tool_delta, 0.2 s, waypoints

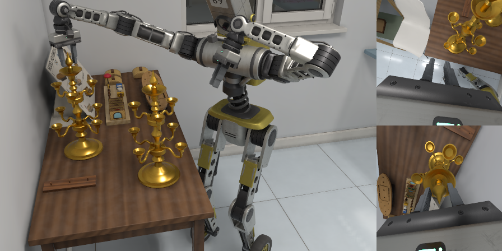R -480 544 1473, 0 100 0, -70 0 -71, 41. L 86 536 1234, -42 88 -24, -25 15 96, 24. Base. Camera 1743, 0 50 87, 100 1 0

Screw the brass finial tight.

R500500500500500446500 L500500500 B500500500
